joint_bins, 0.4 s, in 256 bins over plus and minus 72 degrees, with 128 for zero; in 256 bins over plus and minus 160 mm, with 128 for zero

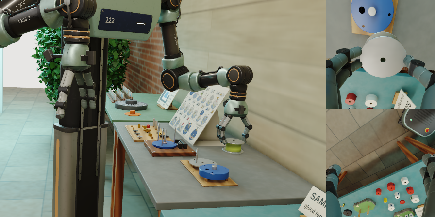R joints 0 54 125 59 -109 -91, 384 -370 349, 3 0 -100, -50 87 -1, 126, tips 0 -75 146, 12 74 147, -12 74 147. L joints -3 14 107 15 -104 -113, 400 299 180, 0 0 -100, 46 89 0, 66, tips 0 46 145, 12 -37 147, -12 -38 147. Torso joints 930. Base. Camera 1141 -884 519, -67 72 -18, 72 69 7

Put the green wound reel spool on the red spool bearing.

126 131 131 130 130 131 255 128 128 128 128 128 128 128 128 128 126 129 130 130 128 129 103 128 128 128 128 128 128 128 128 128 128 113 131 133
